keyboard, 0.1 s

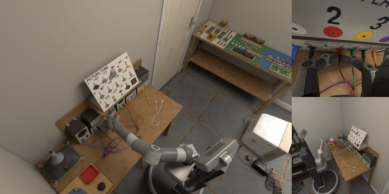R -261 1413 727, -40 78 49, 65 -14 75, 4, tips 0 -16 159, 30 126 155, 0 11 161, -30 125 157. Camera 1460, 6 81 59, 100 -7 0

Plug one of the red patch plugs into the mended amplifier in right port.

> d1 s1 z17 thumb 0 -7 1 middle 0 16 5
